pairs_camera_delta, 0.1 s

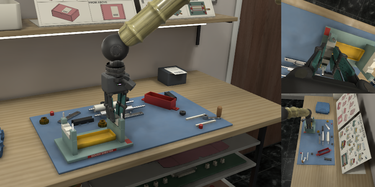R -86 70 1060, -3 93 37, -87 16 -47, 23. Base. Camera 562, 3 -93 -37

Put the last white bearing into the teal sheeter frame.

position x=+1 y=+4 z=+2 grip=-9 | base forward=+0 left=+0 turn_left=+0.0
